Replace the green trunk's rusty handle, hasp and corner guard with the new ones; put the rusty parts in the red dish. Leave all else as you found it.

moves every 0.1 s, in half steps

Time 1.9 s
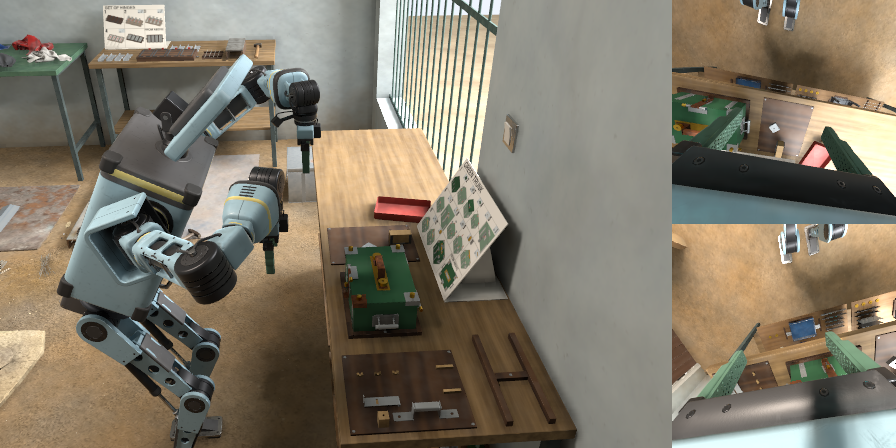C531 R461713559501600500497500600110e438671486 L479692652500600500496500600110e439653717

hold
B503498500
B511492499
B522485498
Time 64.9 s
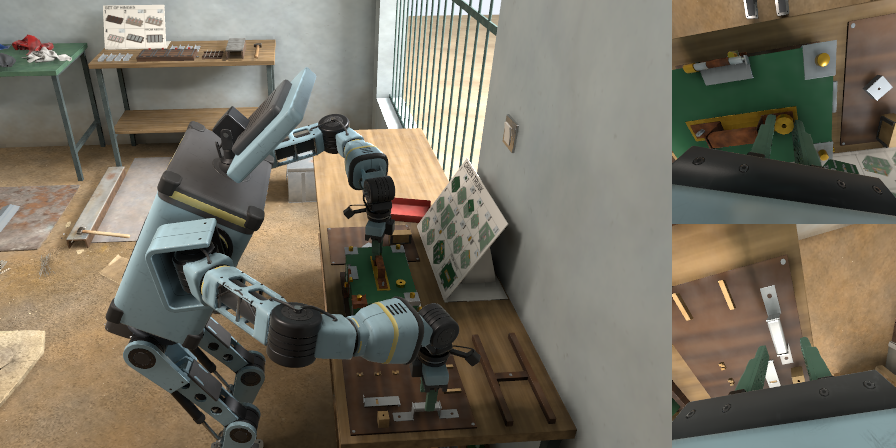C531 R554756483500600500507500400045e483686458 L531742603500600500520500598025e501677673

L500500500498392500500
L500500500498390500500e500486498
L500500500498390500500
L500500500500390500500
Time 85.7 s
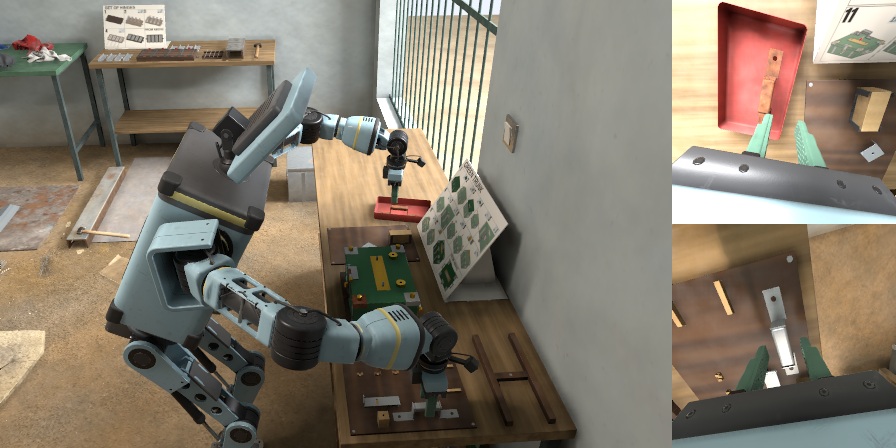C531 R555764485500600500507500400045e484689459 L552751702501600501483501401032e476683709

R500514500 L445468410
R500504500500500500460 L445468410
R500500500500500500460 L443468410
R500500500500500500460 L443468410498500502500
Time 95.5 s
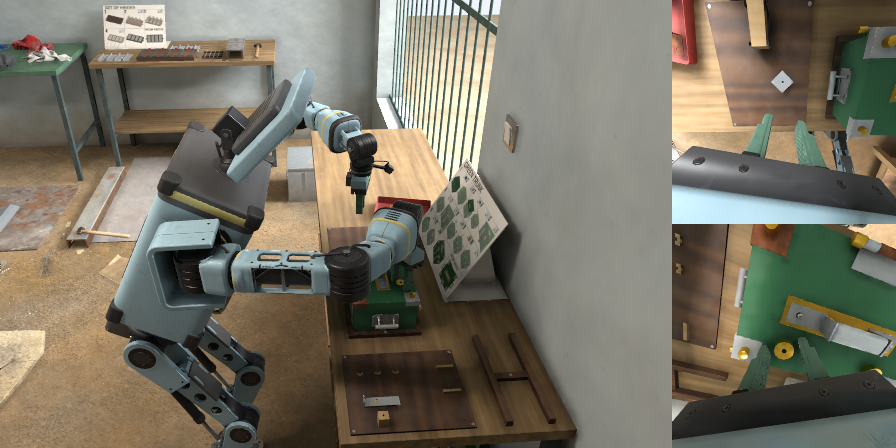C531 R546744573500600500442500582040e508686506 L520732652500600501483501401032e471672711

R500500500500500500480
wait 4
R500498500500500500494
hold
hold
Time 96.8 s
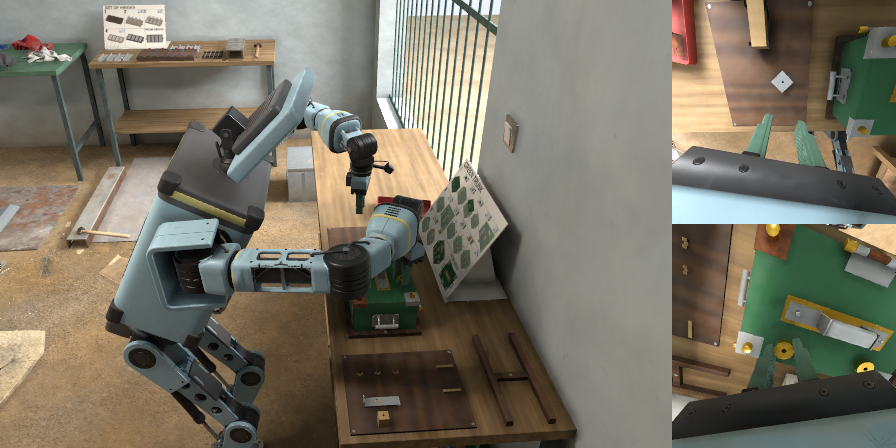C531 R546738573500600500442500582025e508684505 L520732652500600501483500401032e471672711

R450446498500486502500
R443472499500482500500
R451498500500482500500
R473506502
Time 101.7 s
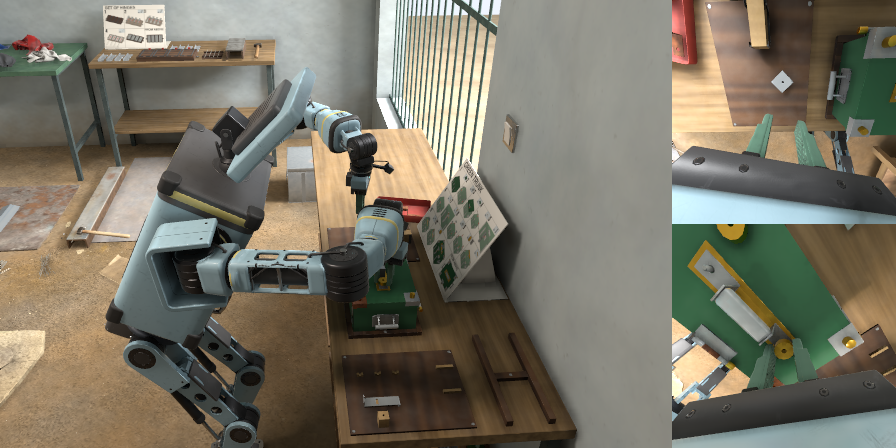C531 R534742573500600500587500451025e507682501 L520732652500600501483501401032e471672711

R500502500500612500500
R500502500500610500500
R500502500498610500500
R500502500498610500500e499488504
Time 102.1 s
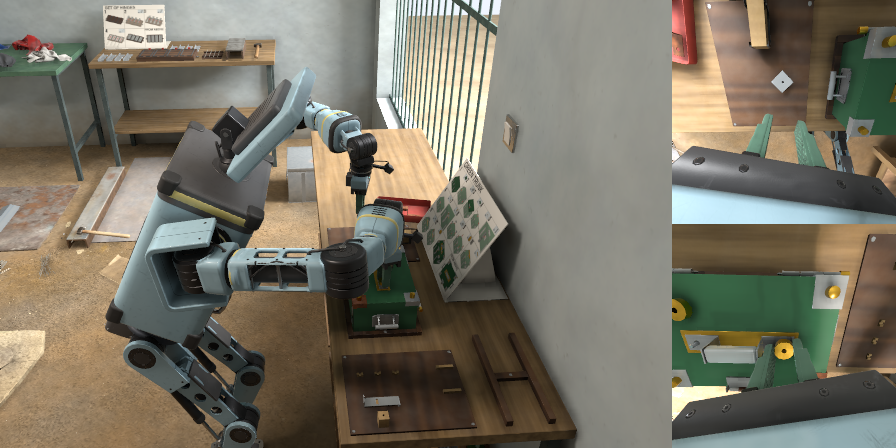C531 R534742573500600500521500402025e507680501 L520732652500600501483501401032e471672711

R500502500500612500500
R500502500500612500500
R500502500498610502500
R500502500498610502500e499488506
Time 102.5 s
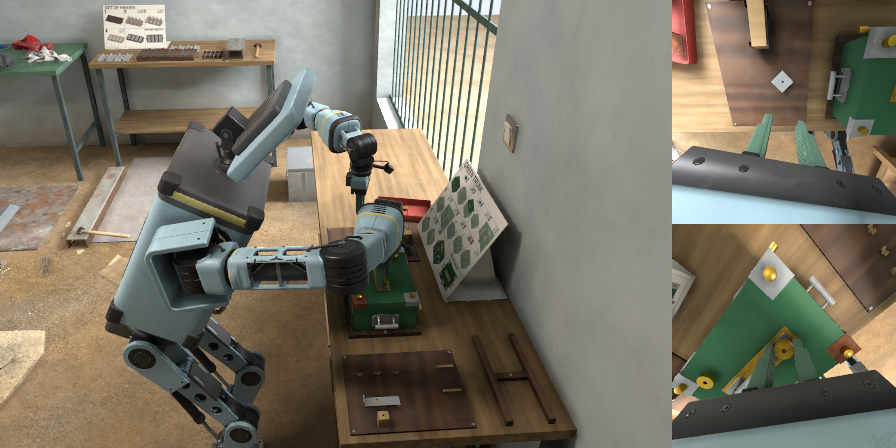C531 R534742573500600500442500419025e506678501 L520732652500600501483501401032e471672711

R500502500500610500500
R500502500500610500500
R500502500498604500510
R500502500498566500507
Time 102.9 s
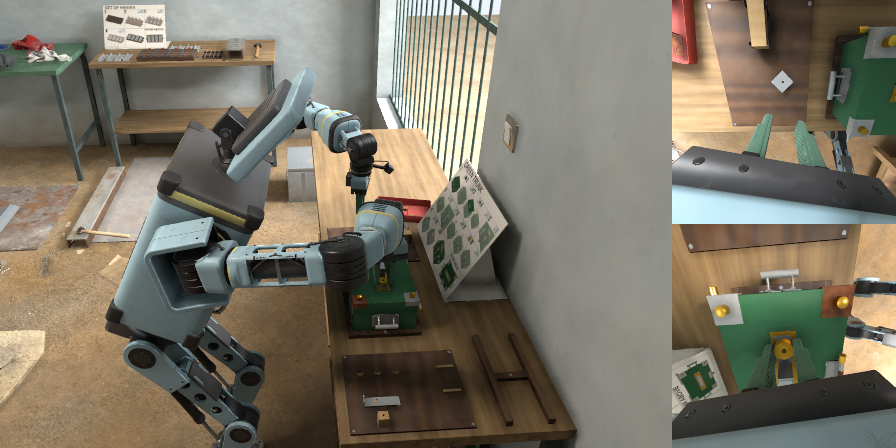C531 R534742573500600500401500486032e506676502 L520732652500600501483501401032e471672711

hold
hold
hold
hold
R500500500502454500500e500498500
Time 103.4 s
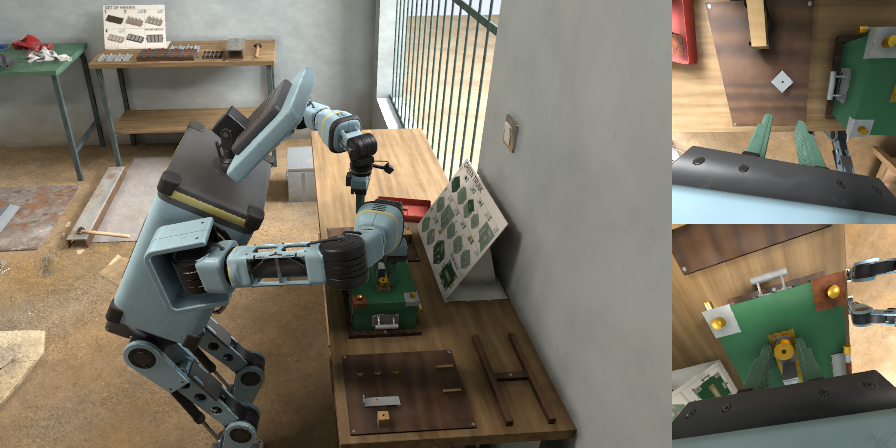C531 R534743573500600499400500496032e506676502 L520732652500600501483501401032e471672711

R500500500502408500500
R500498500500390500500
R500500500500390500500
R500500500500390500500
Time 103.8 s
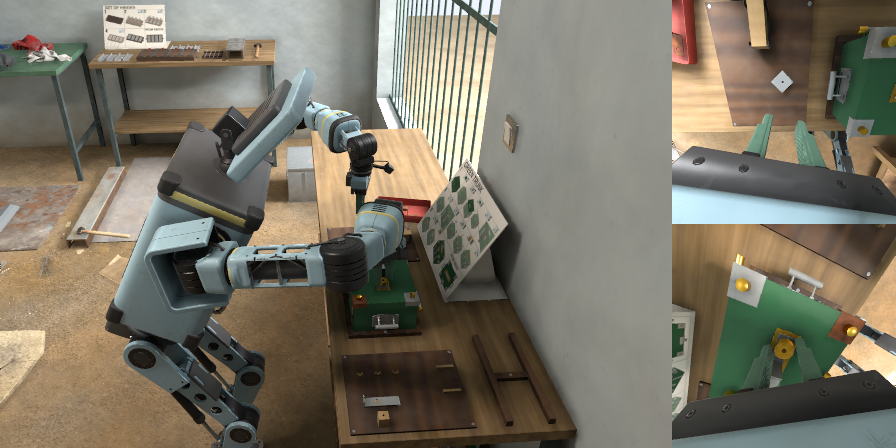C531 R534742573500600500430500429032e506678502 L520732652500600501483501401032e471672711

R500500500500390500500
R500500500500390500500
R500500500502390500500e500504498
R500500500502390500500
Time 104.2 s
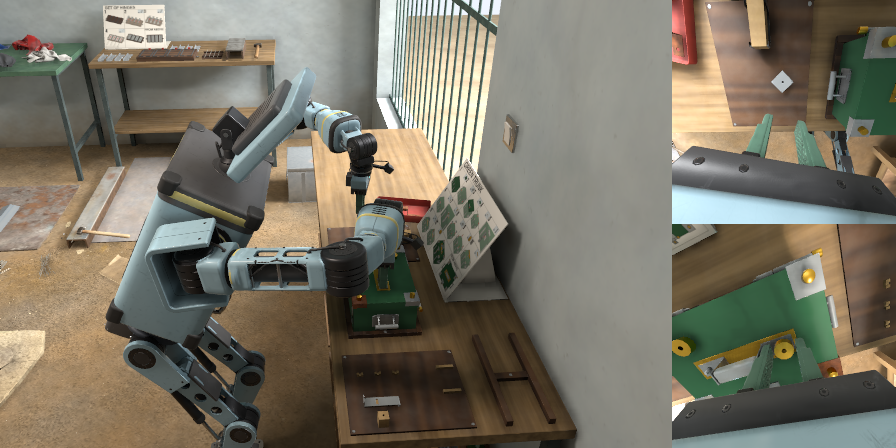C531 R534742573500600500505500400032e507680501 L520733652500600501483501401032e471672711

R500500500500390500500
R500502500500390500500
R500500500502390500500
R500500500502390500500
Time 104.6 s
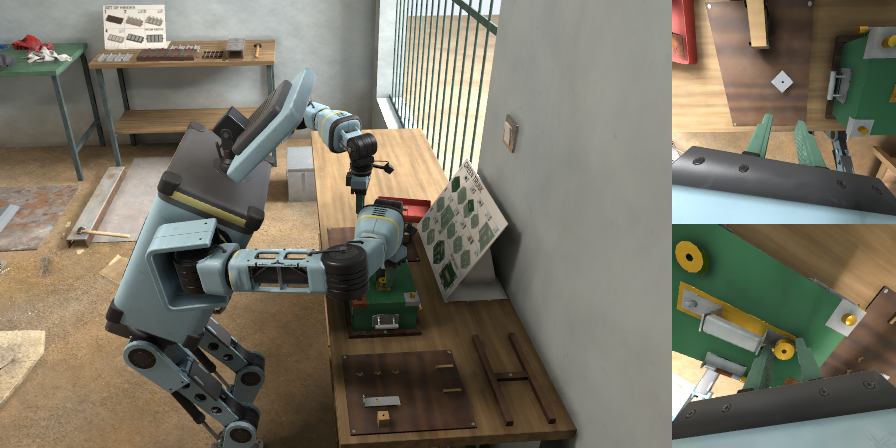C531 R534742573500600500577500437032e507682501 L520732652500600501483500401032e471672711

R500500500500390500500e500502500
R500500500500388500500
R500498500502390500500
R500500500502390500500
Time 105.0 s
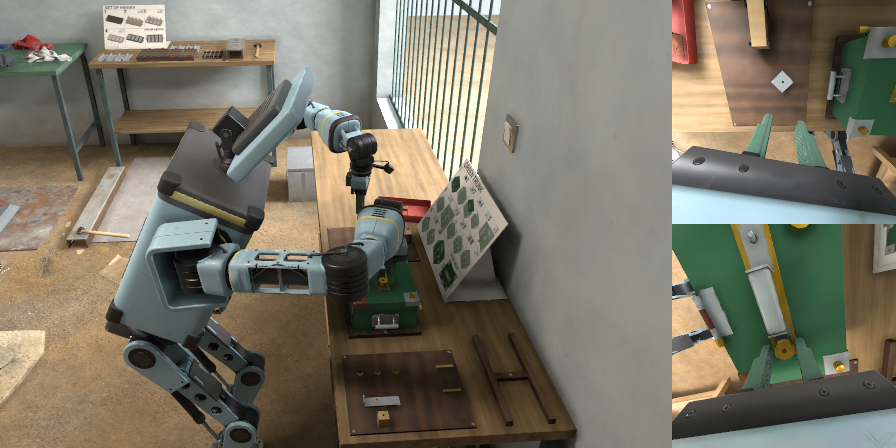C531 R534742573500600500599500514032e507683501 L520732652500600501483500401032e471672711

R500500498500390500500
R500502500500390500500e500502500
R500500502502390500500
R500498500502390500500
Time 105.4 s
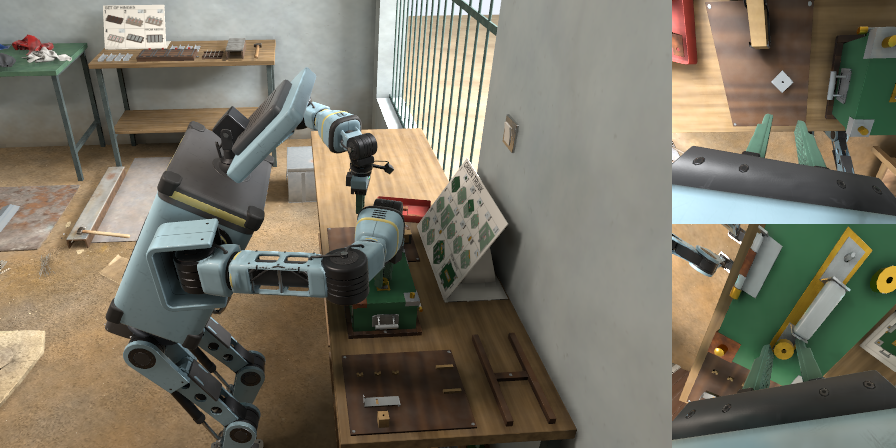C531 R534742573500600500556500583032e507684501 L520732652500600501483500401032e471672711

R500500498500390500500
R500500500500388500500
R500500500500390500500e500500500
R500500500500390500500
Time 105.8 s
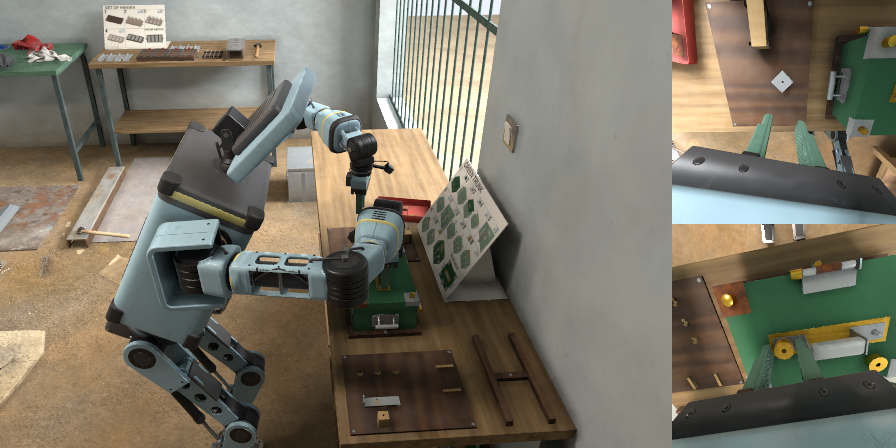C531 R534742573500600500476500597032e507686501 L520733652500600501483501401032e471672711

R500500500500396500500
R500500500502436500500
R500500500502478500500
hold
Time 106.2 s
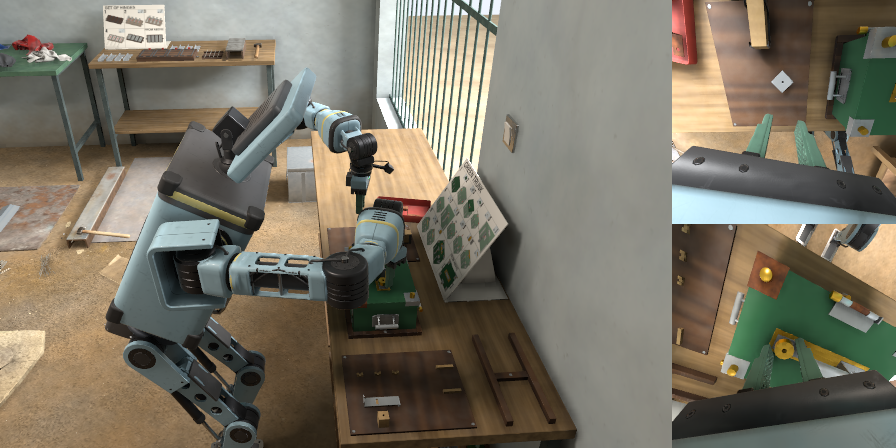C531 R534742573500600500433500574032e507686500 L520732652500600501483501401032e471672711

R500500500498500500488
hold
hold
hold
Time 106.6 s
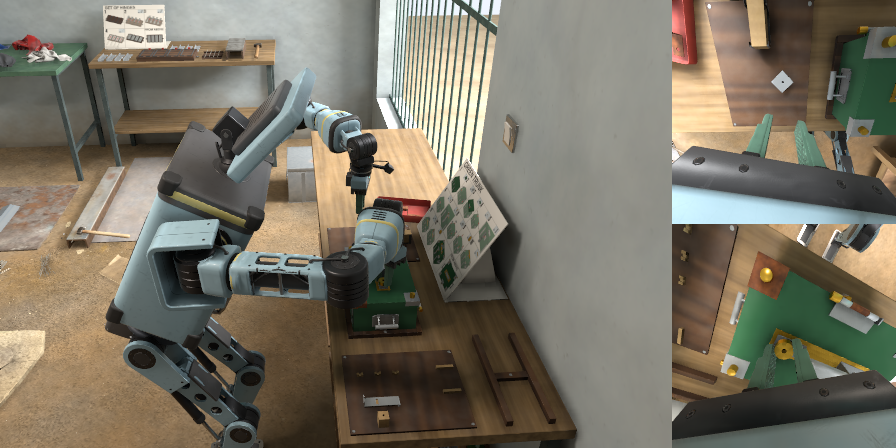C531 R534742573500600499433501574024e507686501 L520732652500600501483501401032e471672711

R500500500500508500495
R500500500500548500500
R500500500500588500500
R500500500500606500500e498490498
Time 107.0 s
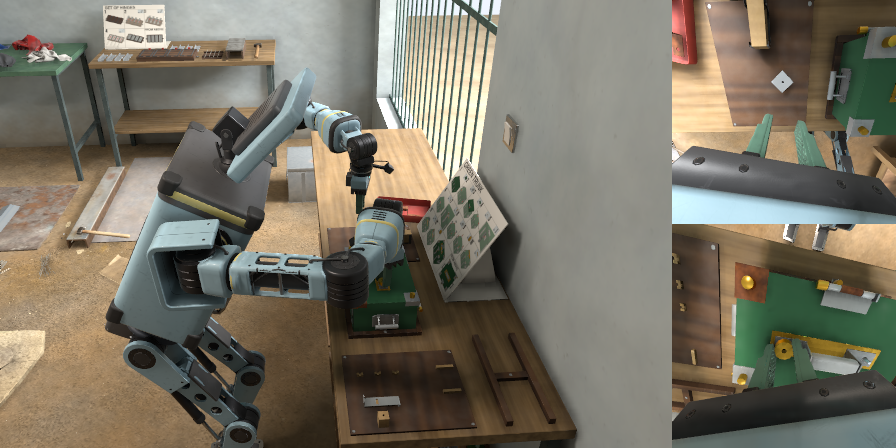C531 R534742573500600500461500592024e507686500 L520732652500600501483501401032e471672711

R500500500500610500500
R500500500500612500500
R500500500498612500500
R500500500498610500500
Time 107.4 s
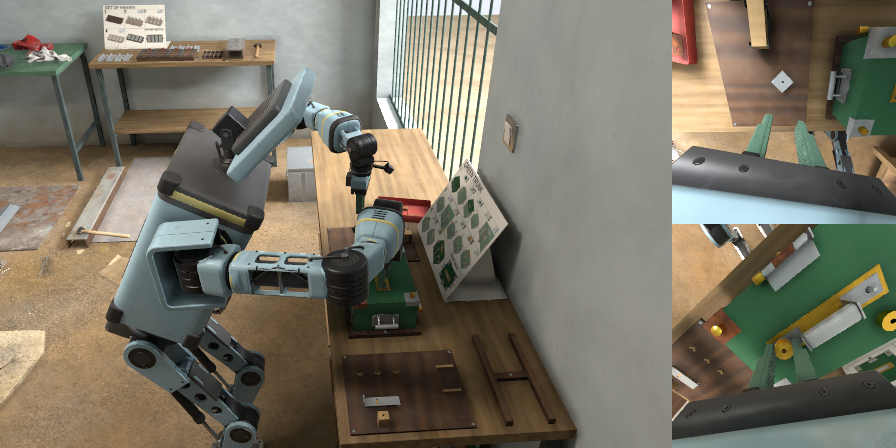C531 R534742573500600500543500590024e507685501 L520733652500600501483501401032e471672711

R500500500500610500500e500488502
R500500498500610500500
R500500498498610500500
R500500498498612502500
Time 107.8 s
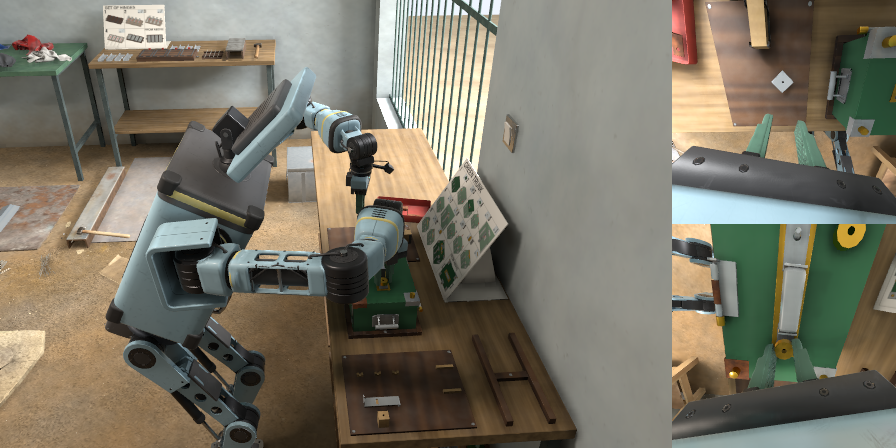C531 R534742573500600500595500530024e507683501 L520732652500600501483500401032e471672711

R500500498498612500500
R500500498498610500500
R500500498500610500500
R498500500500610500500e500490502
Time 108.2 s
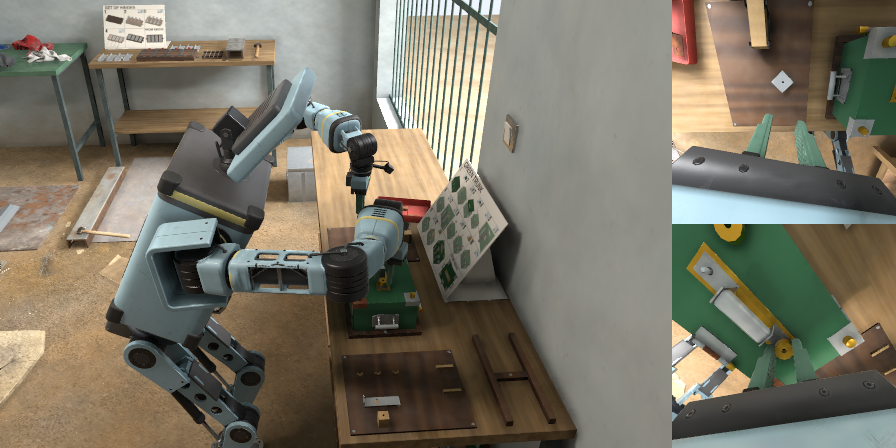C531 R534742573501600500586500449024e507683500 L520733652500600501483500401032e471672711

R498500500498610502500
R498500500498612502500
R498500500500612502500e498488500
R498500500500610500500
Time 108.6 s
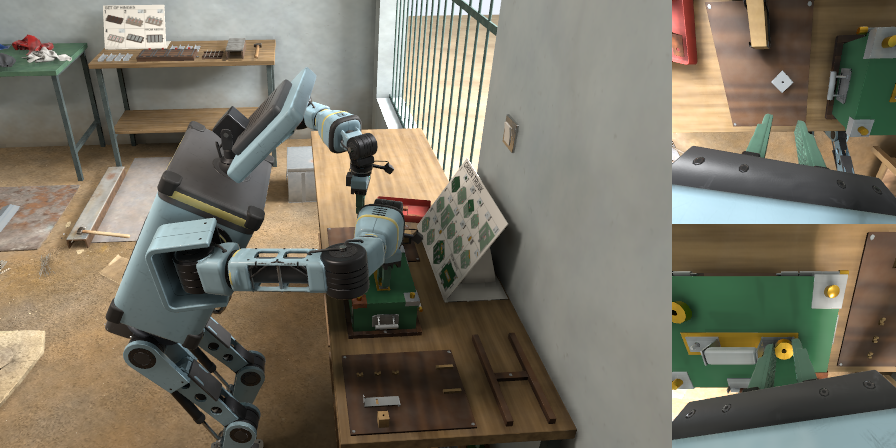C531 R534742573500600500520500402024e507680501 L520732652500600501483500401032e471672711

R498500500498610500500
R498500500498610502500
R498500500500612502500
R498500500500612500500e499488504
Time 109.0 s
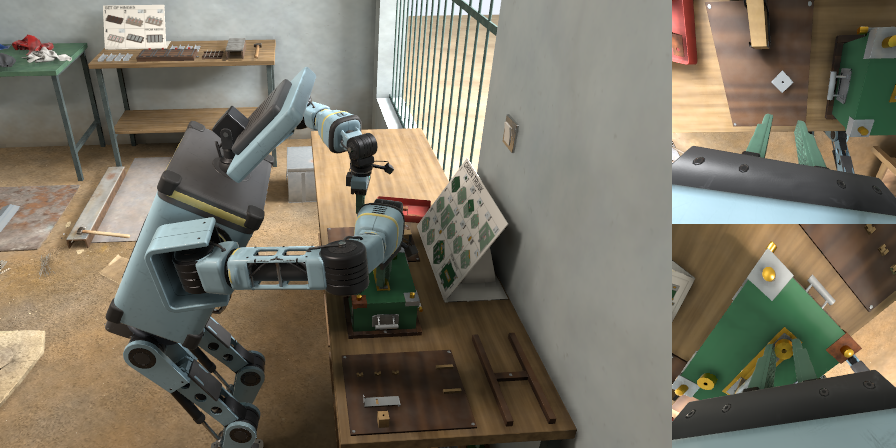C531 R534742573500600500440500420024e506679501 L520733652500600501483500401032e471672711

R500500500498610502500
R500500500498610502500
R500500500500602500510
R500500500500564500509e499490504
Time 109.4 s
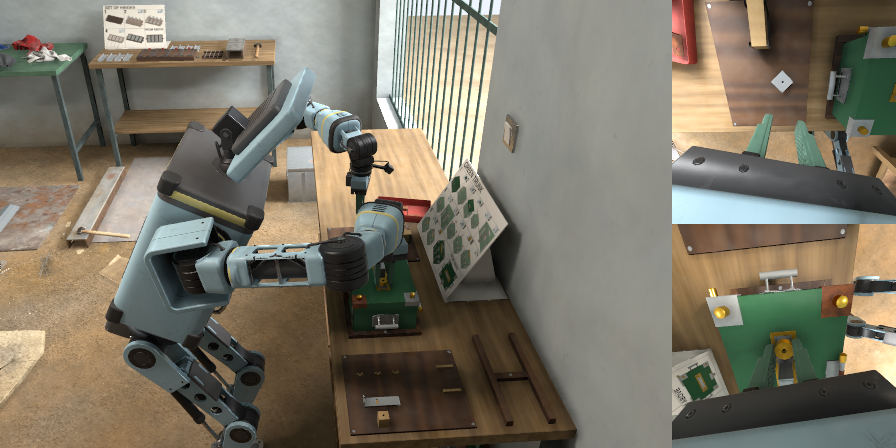C531 R534742573500600500401500488026e506676501 L520732652500600501483501401032e471672711

R500500500500524500500
hold
hold
hold
R500500500500452500500
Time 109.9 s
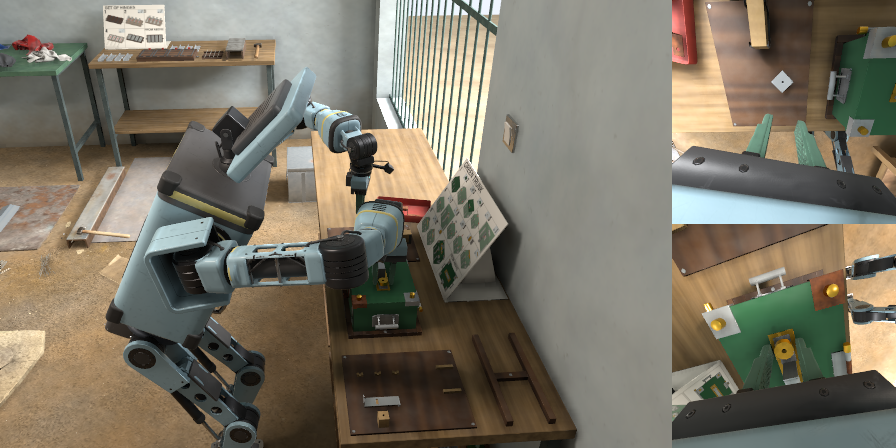C531 R534742573500600500400500498033e506675502 L520732652500600501483501401032e471672711

R500500500500406500500
R500500500500392500500
R500502500500390500500
R500502500500388500500e500506498
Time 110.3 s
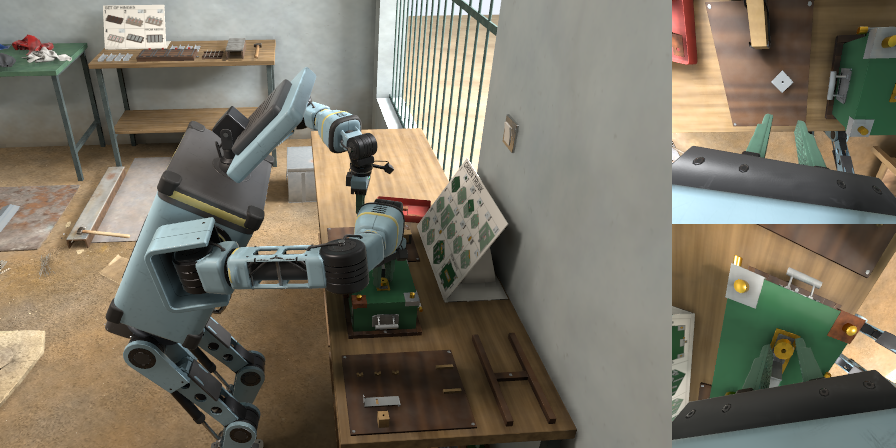C531 R534742573500600500429500430033e506678501 L520732652500600501483501401032e471672711

R500500500500390500500
R500498500500390500500
R500500500502390500500
R500500500502390500500
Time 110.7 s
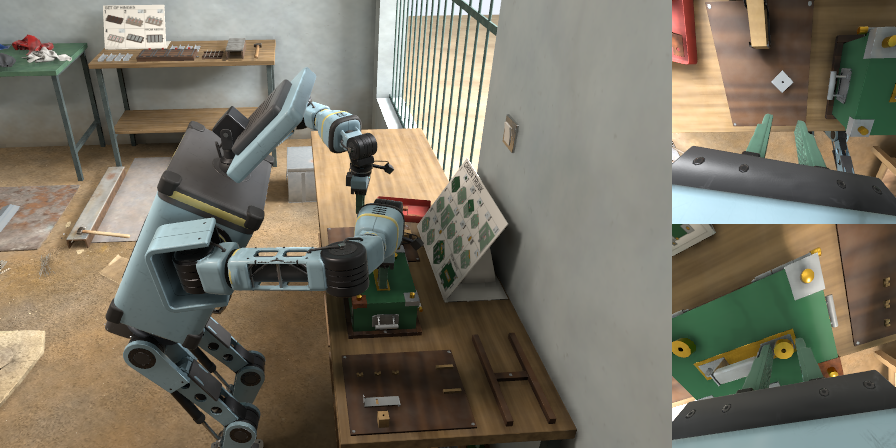C531 R534742573500600500504500400033e507680501 L520732652500600501483500401032e471672711

R500502500500388500500
R500500500500388500500e500502500
R500500500502390500500
R500500500502390500500
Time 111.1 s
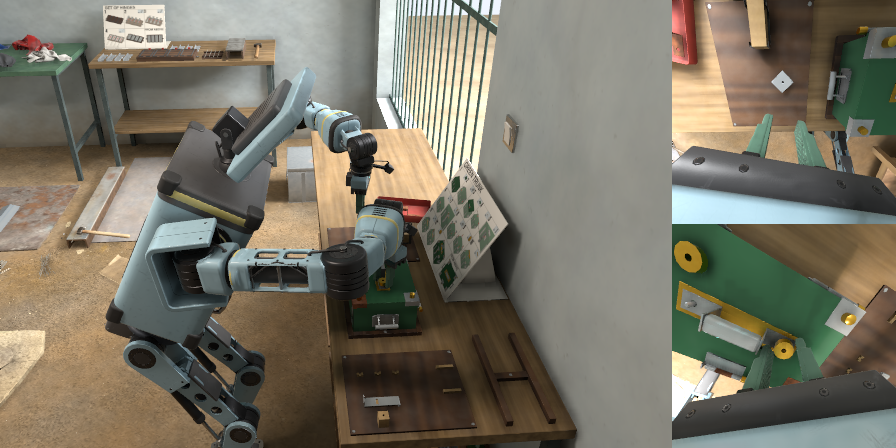C531 R534742573500600500577500436033e507682501 L520732652500600501483500401032e471672711

R500502500500390500500
R500500500500390500500
R500498500502388500500
R500500500502388500500e500504498
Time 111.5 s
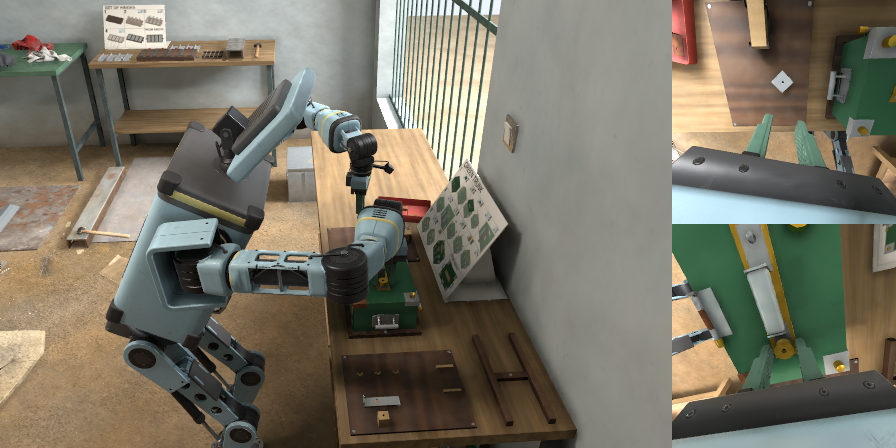C531 R534742573500600500599500514033e507684501 L520732652500600501483500401032e471672711

R500502500500390500500
R500500500500390500500
R500498500502390500500
R500500500502390500500e500502500
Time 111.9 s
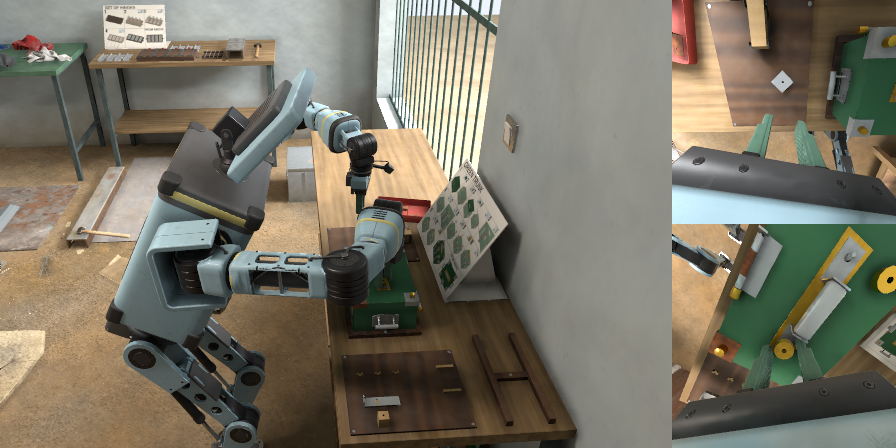C531 R534742573500600500556500583033e507685500 L520732652500600501483500401032e471672711

R500500500500390500500
R500500500500390500500
R500502500500390500500
R500500500500388500500
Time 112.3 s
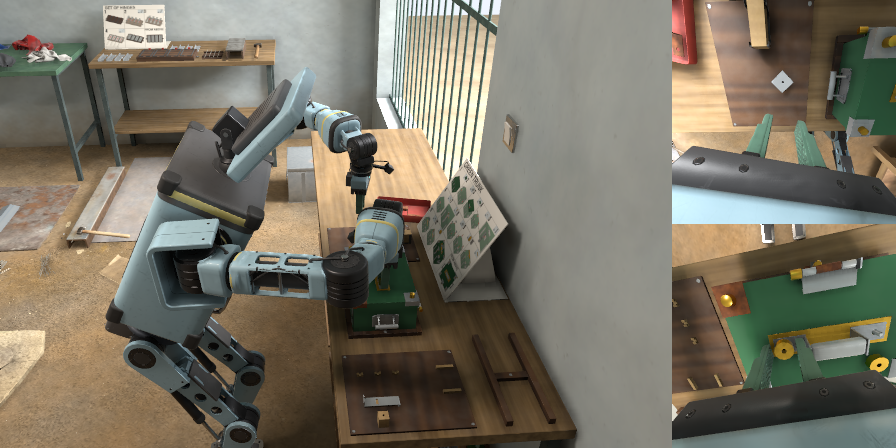C531 R534742573500600500477500597033e507686500 L520733652500600501483500401032e471672711

R500500500502396500500e500500500
R500500500502436500500
R500500500500478500500
hold
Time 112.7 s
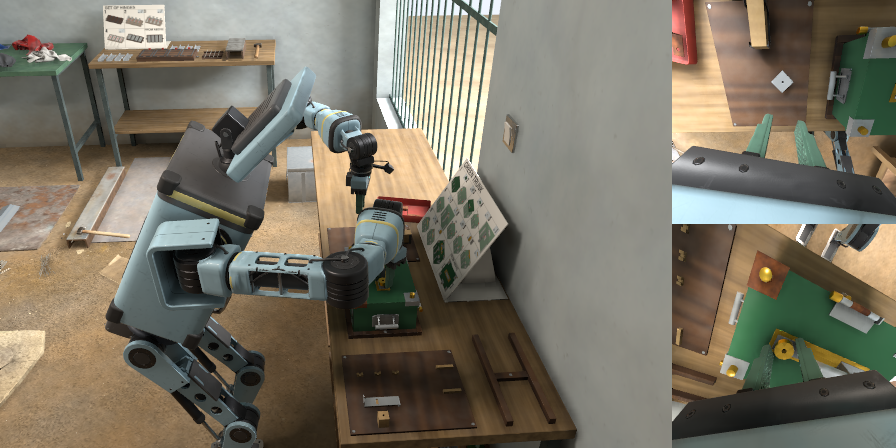C531 R534742573500600500433500574033e507686500 L520732652500600501483501401032e471672711

R500500500500500500487
hold
hold
hold
